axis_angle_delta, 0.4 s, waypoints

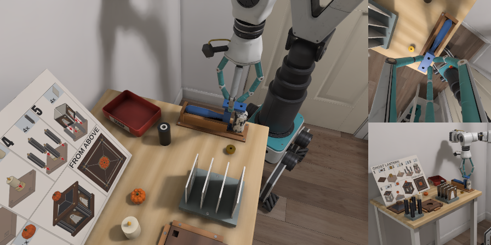R 487 -28 117, 0 0 -100, -93 -37 0, 26, tips 0 -25 199, 14 9 198, -14 9 198. Base. Camera 934 174 598, -49 -41 -77, -64 77 0

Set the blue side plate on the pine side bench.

position: 7.5 -2.3 -1.5; rotation: 0.12 -0.23 0.97 0.6; gripper: 1.1; thumb: 0.0 0.9 -0.2; index: 0.1 -0.7 -0.1; middle: -0.1 -0.6 -0.1
base: 0.0 0.0 0.0
